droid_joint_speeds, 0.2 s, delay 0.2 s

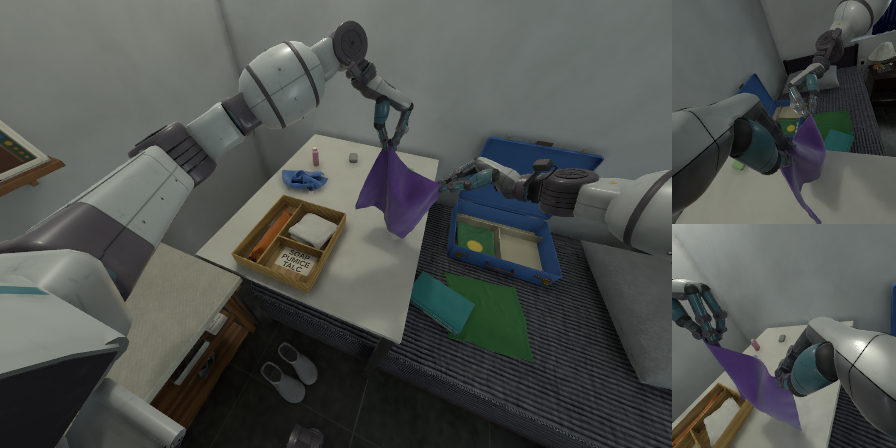R joints 116 49 -118 96 -3 13 155, 770 -72 275, -16 82 -56, 97 23 5, 0, tips 19 49 153, 29 62 155, 6 62 154. L joints 92 39 -56 86 96 -76 -15, 776 106 364, -16 -14 -98, -50 86 -5, 0, tips 21 -47 153, 31 -63 155, 7 -61 154. Torso joints 503. Base. Head 22 49. Camera 172 29 690, 61 25 -75, 37 -93 0

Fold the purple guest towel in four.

[0.52, -0.26, -0.54, 0.03, -0.08, -0.28, 0.12, 1.00, 0.000, 0.000, 0.000, 0.000, 0.000, 0.000, 0.000, 0.000, 0.000, -0.10, 0.14, -0.06, 0.18, -0.40, 0.42, 0.66, 1.00, 0.000, 0.000, 0.000, 0.000, 0.000, 0.000, 0.000, 0.000, 0.000, 0.000, 0.000, 0.000, 0.00, 0.00, 0.00]
